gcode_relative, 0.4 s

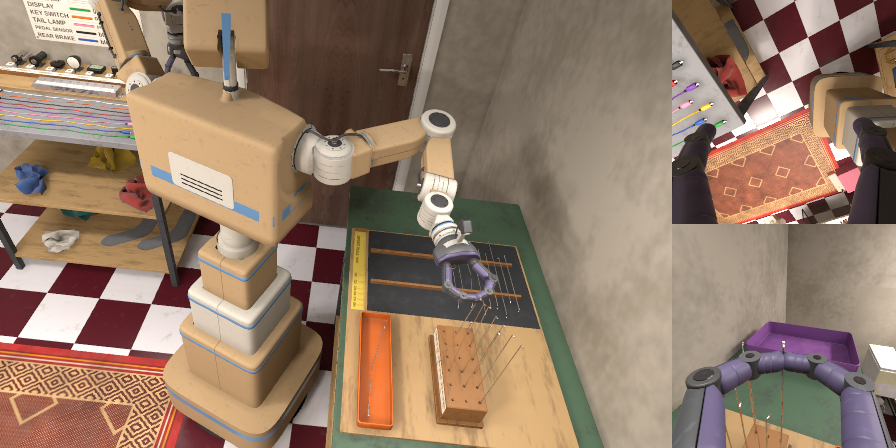R -163 -693 354, -76 -64 -10, -65 76 -2, 0, tips 0 -6 130, 0 5 131. L 348 468 244, 0 0 -100, -1 -100 0, 126, tips 0 75 146, 0 -74 147. Base. Camera -798 -649 1030, 68 28 -68, 46 -88 9

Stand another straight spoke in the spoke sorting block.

T1 G91 G1 X-8.7 Y-24.1 Z-3.0 A-2.3 B2.8 C-0.1 S0.2
T2 G91 G1 X0.0 Y-0.7 Z0.3 A0.1 B0.1 C0.0 S126.1
